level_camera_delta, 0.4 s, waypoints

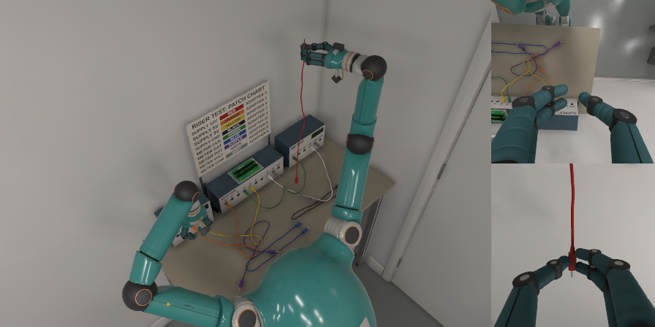R 146 660 1091, -74 8 66, -67 0 -75, 6, tips 0 -13 144, 12 11 145, -12 9 146. L -244 1084 687, -4 100 4, -79 0 -62, 16, tips 0 17 145, 12 -16 146, -12 -16 146. Base. Camera 2305, -6 74 68, 100 8 0

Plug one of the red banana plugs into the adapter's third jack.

R500500500500500500494t500524487i500481491m500478489 L500500500500500500501t500499500i500501500m500500500 B500500500
